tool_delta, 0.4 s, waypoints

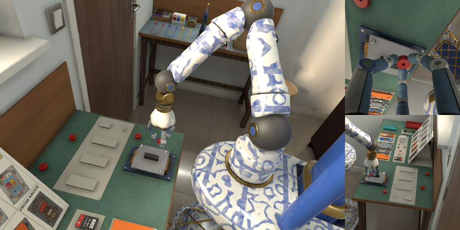R 37 650 575, 2 99 -11, 94 -5 -34, 21, tips 0 -17 146, 17 10 146, -16 9 146. Base. Camera 737, 9 66 74, 99 -13 0

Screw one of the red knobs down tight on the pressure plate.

R501525505490497481485t500508496i490495495m510494495 B500500500
